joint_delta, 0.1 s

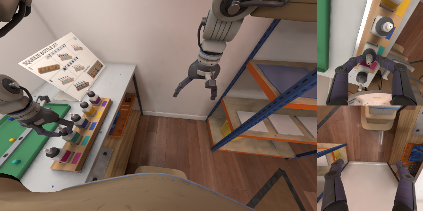R joints 121 5 -103 83 -84 31 77, 398 -100 1070, 0 0 -100, 0 100 0, 126, tips 0 -74 146, 0 74 147. L joints 127 -11 116 141 52 10 -100, 230 412 969, 0 0 -100, 41 -91 0, 24, tips 0 19 145, 0 -21 146. Torso joints 516. Base. Camera 95 9 1378, 61 7 -79, 11 -99 0

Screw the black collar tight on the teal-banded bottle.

R500500500499500500500500i500500500 L505504510500490497227485t500474487i500539479
